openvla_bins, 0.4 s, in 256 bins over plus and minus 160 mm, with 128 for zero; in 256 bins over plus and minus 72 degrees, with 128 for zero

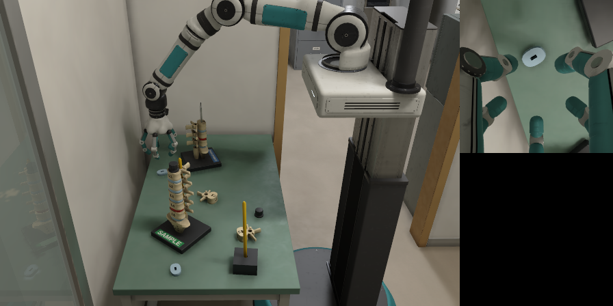R -266 -11 1635, 0 86 51, 45 46 -77, 73, tips 0 -45 147, 42 -13 146, 26 36 146, -26 36 146, -43 -14 147. Base. Camera 1679, 0 -86 -51

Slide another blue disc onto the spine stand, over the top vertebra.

128 159 147 128 131 130 100 128 134 128 124 129 128 125 124 128 131 124 128 133 130 128 128 128 128
